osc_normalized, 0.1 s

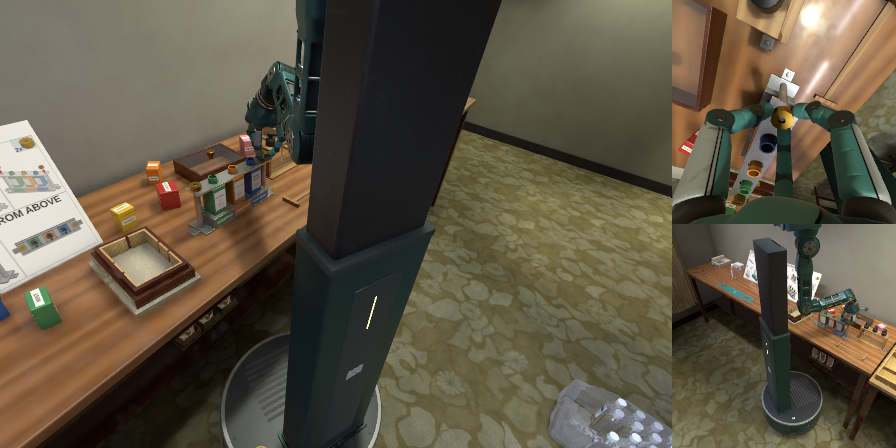R 408 -53 138, 2 -1 -100, -96 -29 -2, 26, tips 0 -23 152, 18 10 153, -17 10 152. Base. Camera -463 367 634, 61 -51 -61, -57 -82 12

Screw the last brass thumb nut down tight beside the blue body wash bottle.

[0.002, -0.001, 0.001, -0.009, 0.002, 0.331, 0.62, 0.000, -0.006, 0.000, 0.000, 0.000, 0.000, 0.000, 0.000, 0.000, 0.000, 0.000, 0.000]
